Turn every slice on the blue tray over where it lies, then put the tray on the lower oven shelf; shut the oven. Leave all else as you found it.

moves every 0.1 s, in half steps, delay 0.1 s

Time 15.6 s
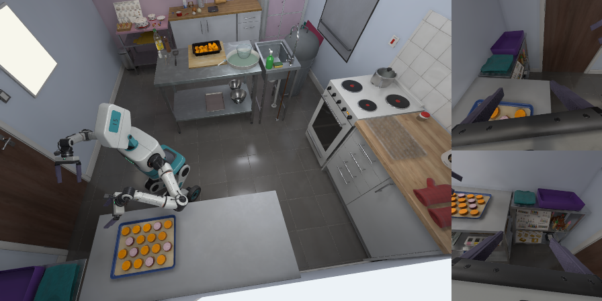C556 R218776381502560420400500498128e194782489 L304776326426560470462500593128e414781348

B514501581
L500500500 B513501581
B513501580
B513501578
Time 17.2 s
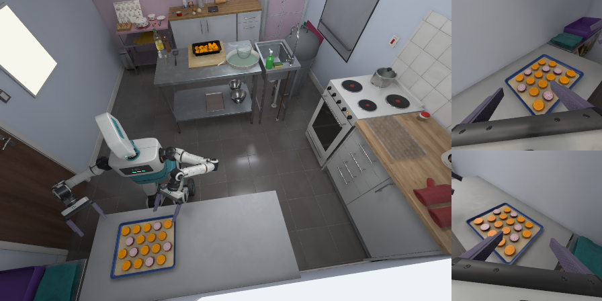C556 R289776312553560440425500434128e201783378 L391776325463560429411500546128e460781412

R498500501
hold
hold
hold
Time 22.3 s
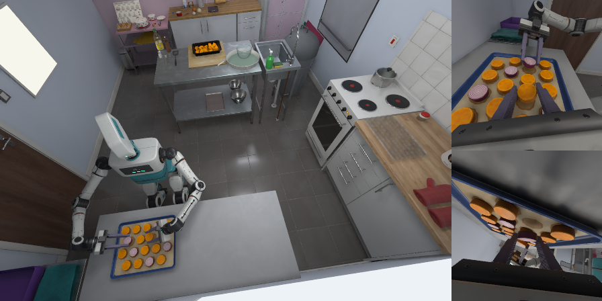C556 R323819299585552511471528592051e231801356 L353819303416553485466473590051e433805381

R503482500402440488500 L497482500597442523500
R503490500402438488500 L496490498599442523500e510484500
R503494500402438488500 L497494500599442523500
R503498500402438488500e506506501 L500498500598442522500
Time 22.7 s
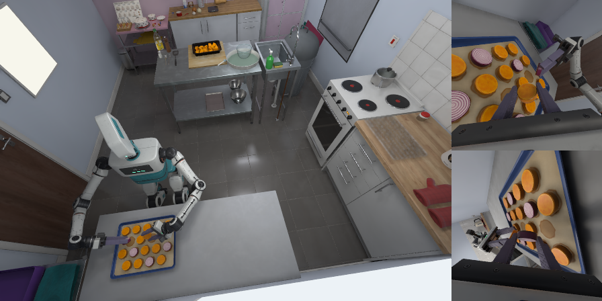C556 R323814299584553511446579529051e233802355 L352814303415550485448419527051e435802381

R504502502402438488500 L498500501598444522500
R503508500403438490500 L497508500599444523500
R503518500404438489500 L497518500602446524500
R503524500403438487500 L499524498602446524500
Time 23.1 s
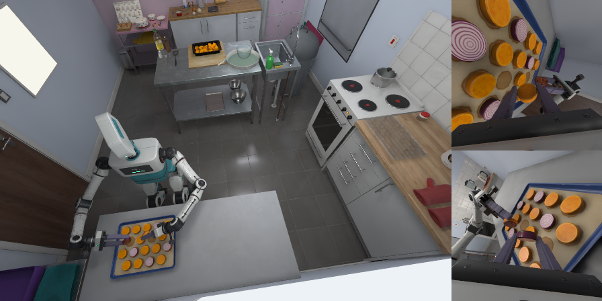C556 R324814300584554511460573445051e235804355 L351815303413547484468423445051e437800382

R503534500402438488500 L499532498601448522500e508498507
R502540499403438490500 L498540501598448522500
R500540500427452492500e502514506 L500540500575460517500
R497536500465478496500 L504536502536482508500
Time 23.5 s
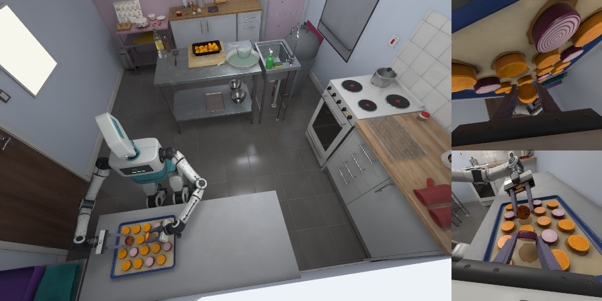C556 R325821300583554511503516401051e237809356 L351821303412544484509483402051e438801383

R494526499 L506524501
L503512500
L500502500500500500500
R500504500 L500500500500500500497
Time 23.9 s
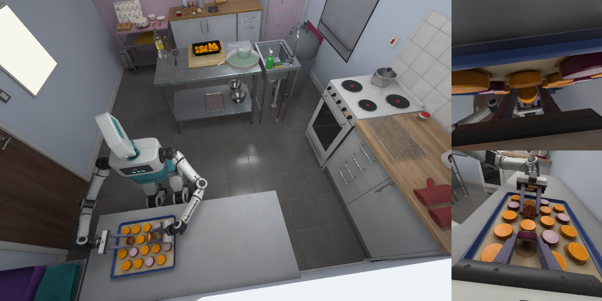C556 R324826300583554511513500401051e237810358 L352827303411544484518500402051e438803384

hold
L500500500
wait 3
R500504500500498500513 L500500500502500499513
hold
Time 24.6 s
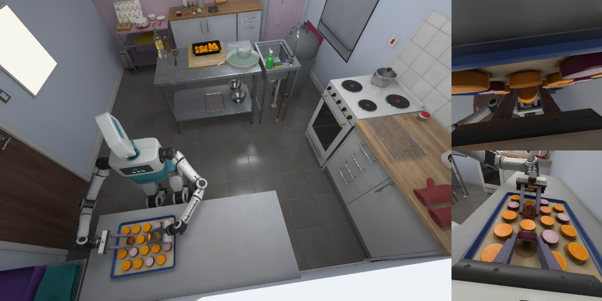C556 R324826299583554511513500401051e237811358 L352827303411544484518500402051e438803384

L500500500500500500500
hold
hold
hold
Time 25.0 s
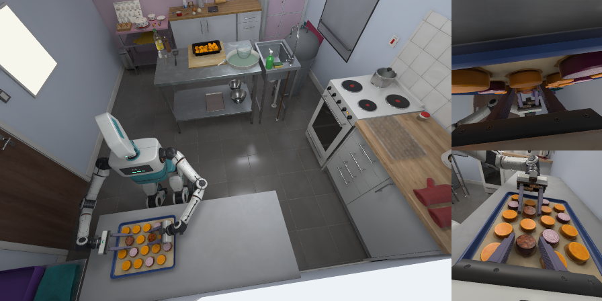C556 R324827299583554511513500401064e237811357 L352827303412544484518500402064e438803384

R500484500 L500484500
R500458500 L500456500
R490454510500510500500 L493450510
R476476528500524500500 L481474532501502494500
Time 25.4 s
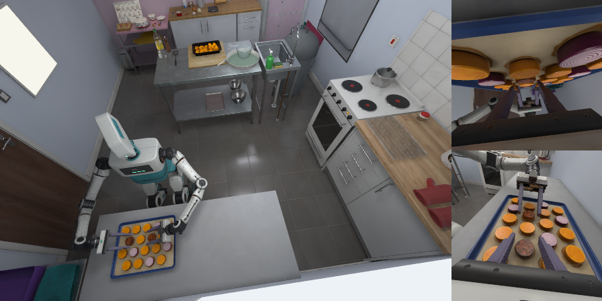C556 R324821300583554510512500401064e237809357 L352821303412544484518500402064e438801383

R464496542500532500500 L472496546501504492500
R460498547500534500500 L470500550500506493500
R462498546500534500500 L470502550501506494500
R462500546502534499500 L470502550502504493500
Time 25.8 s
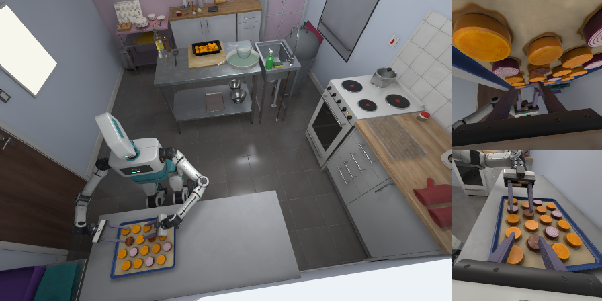C556 R316820308583555489488499401064e221812369 L346819313414549487515499401064e441799386

R470500537502524499500 L476502538502504493500
R486500518500510500500 L489500518
hold
hold
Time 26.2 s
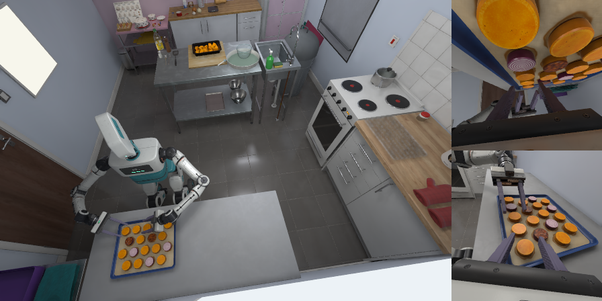C556 R311820314580555477473500404064e209811381 L342820319415552489513500401064e443798387

hold
R500520500 L500520500e502502503
R500538500 L502540499
R500538500 L502538499
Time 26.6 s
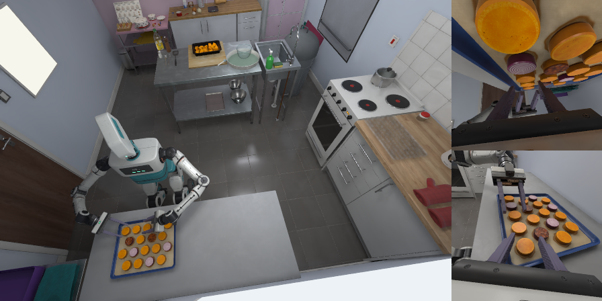C556 R311823314581555478473500404064e209812381 L342822319415552489512500401064e443798387

R500526500 L500524500
R500514500 L500512500
hold
L500500500
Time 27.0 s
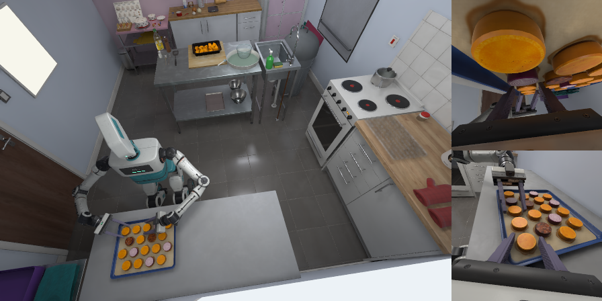C556 R311827314581555478473500404064e210814383 L342827319415552489513500401064e442800388

hold
R500498500500500500484 L500500500500500500484
hold
hold
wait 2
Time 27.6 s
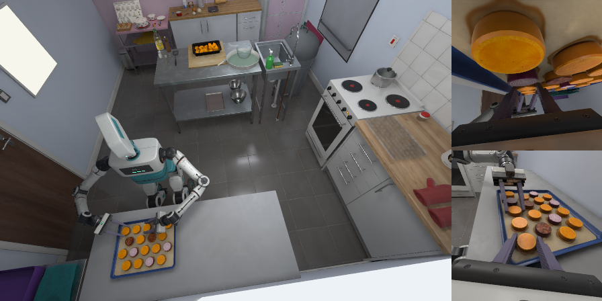C556 R311827314581555478473500404051e210814383 L342827319415552489513500401051e442800388

hold
R500496500502502499500 L500496500497500500500
R502478499506506495500 L498478501492504499500
R503460500518512491500 L497458500480512497500
R503452500550530483500e494480489 L497450500450532493500
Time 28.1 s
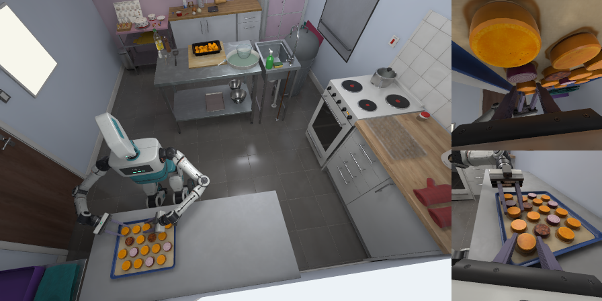C556 R311824314581554477470504405051e209813383 L342824319415552489510495401051e443799387

R502454499578550474500 L497454500419550488500
R502464499590558470500 L497464500405558486500
R503476500595560470500 L497478500402560486500
R503486500596558468500 L497488500402562486500e491508494
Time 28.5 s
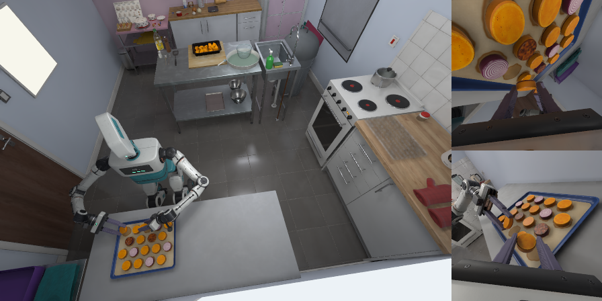C556 R312815314583551477446559440051e209809381 L341815319416553489473441424051e441798386

R503492500596558468500 L497492500402562486500e491508494
R502496499596558468500 L497496500402562486500e492512496
R503500500596556468500 L497500500403562487500
R502506499598556467500 L497504500403562487500
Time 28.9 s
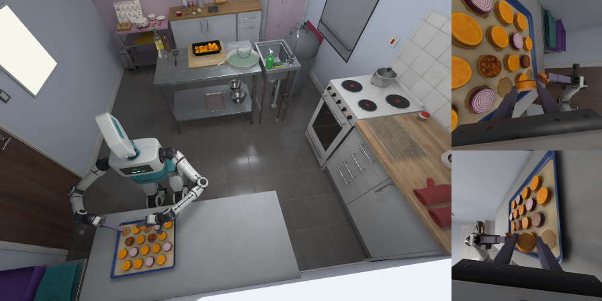C556 R312814314584549476455587520051e207808381 L341814319416553489446416501051e439801385

R502512499599556469500 L497512500402562486500
R503520500599554469500 L497520500402562486500
R502528499599552469500 L497528500404562484500e494518505
R502538499596552468500 L497536500405562486500e493520508
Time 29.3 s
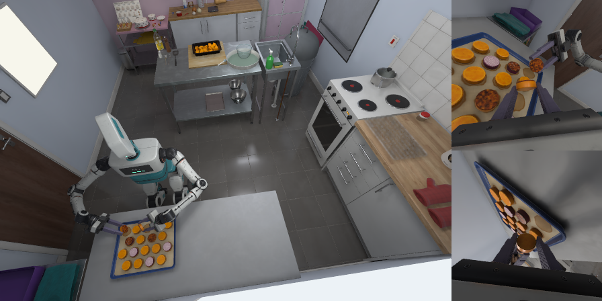C556 R313817314586546477496551586051e206807382 L340817319416554489459451577051e437806384

R502540499589548472500 L498542501412556488500e493526510
R498538501556530481500 L503540500445534493500
R494532502 L504532499479512496500
R496518501503502500500 L504518499
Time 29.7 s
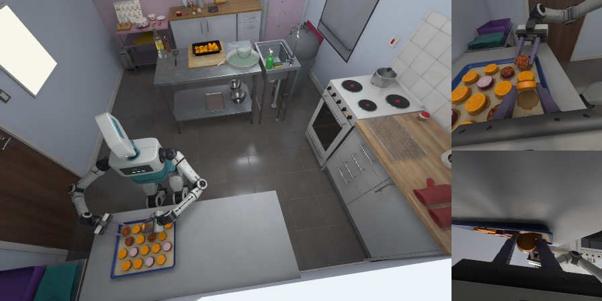C556 R313825314587543476527500596051e205809385 L340825319417554489487499599051e436811386

hold
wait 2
R500500500500500500500
hold
hold
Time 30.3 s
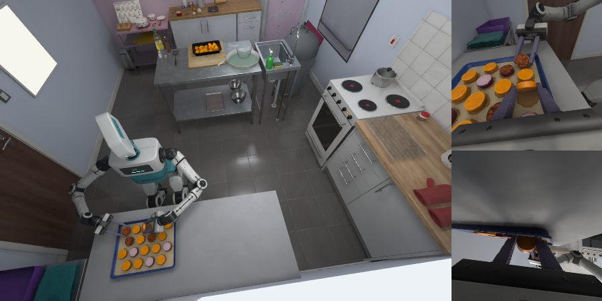C556 R312826314587543476527500596051e205809386 L341827319417554489487500599051e436811387

hold
R500500500500500500514 L500502500500500500513
R500500500500500500513
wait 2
R500498500 L500496500
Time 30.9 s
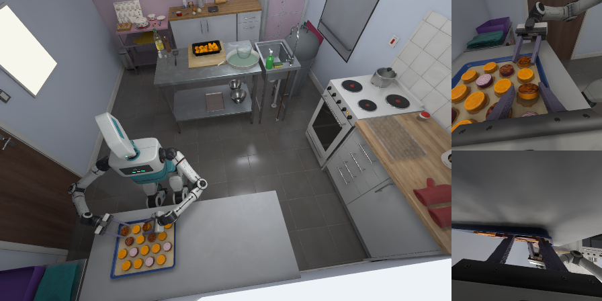C556 R312826314587543476527500596064e205809386 L341827319417554489487500599064e436811387

R500476500 L500476500
R501450502501498502500 L500452500
R518458504501488504500 L520458503
R539484506499474506500 L542482506
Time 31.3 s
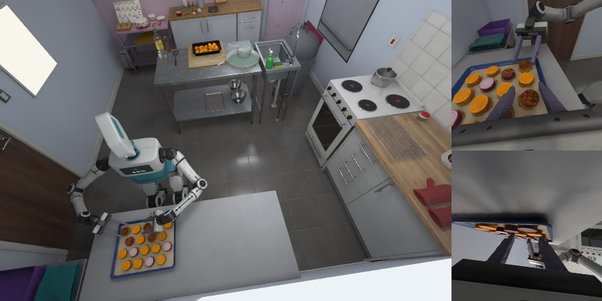C556 R313820314587544477526500597064e205807385 L341820319417554489487500599064e436809386

R552500509500466507500 L558500507
R553502511500464507500 L558500507
R551502512500466507500 L556500508
R548502511500466507500 L556502508
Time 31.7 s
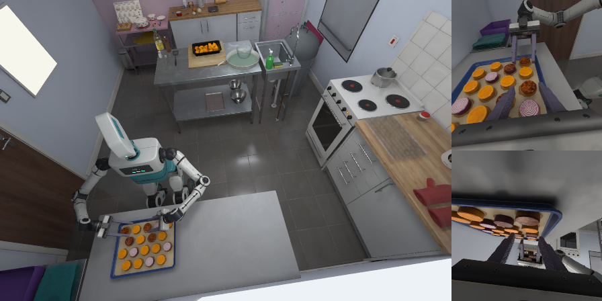C556 R324819316587549499501500600064e216810372 L353819321417554489486500599064e441808391

R533502508499476506500 L539502506
hold
R500500500
L498500501
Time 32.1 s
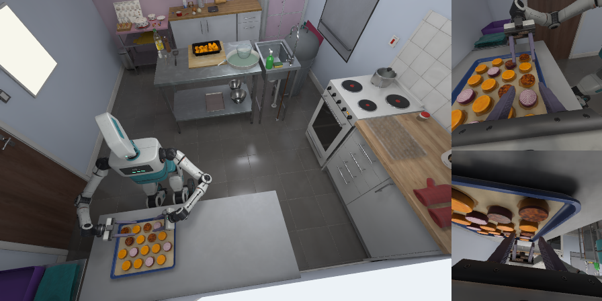C556 R329820317585551511487500599064e225810364 L360820322417554489487500599064e444807394

R500502500 L500502500
R500518500 L500516500
R500536500 L500536500
R500538500 L503538500
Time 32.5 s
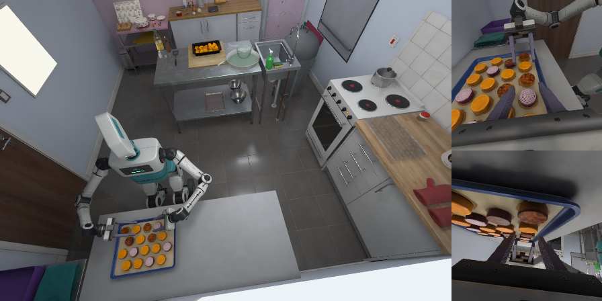C556 R329822318585551511487501599064e225810364 L360822322417554489487500599064e444808395

R500526500 L502526499
R500514500 L500514500
hold
hold
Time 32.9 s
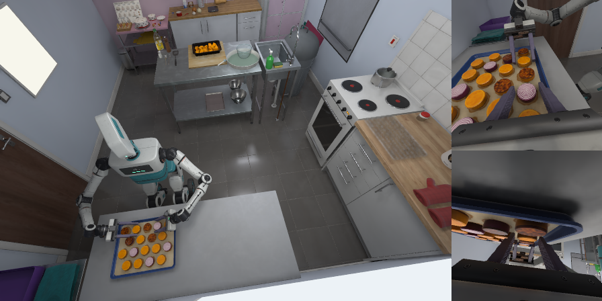C556 R329827318585551511487500599064e225813366 L360827322417554489487500599064e444810396

hold
R500500500501500502484 L500500500500500500484
hold
R500500500500500500500
hold
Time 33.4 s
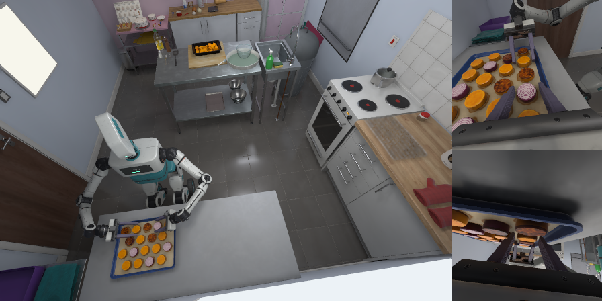C556 R329827318585552511487500599064e225812365 L360827322417554489487500599064e444810396

hold
hold
R500492500497498500500 L500492500503500500500
R502472499490494500500 L500472500510494503500e505484494
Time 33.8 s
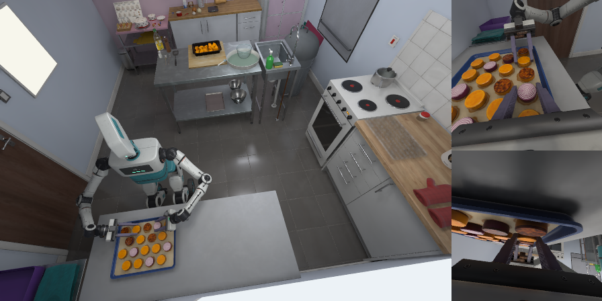C556 R329827318585552511487500599051e225812366 L360827322417554489487500599051e444810396

R503454500470482497500 L497454500528482507500e508474491
R504450502438462494500 L497450500561462512500
R503456500413446490500 L497456500586446516500
R503468500403440487500 L499468498598440517500
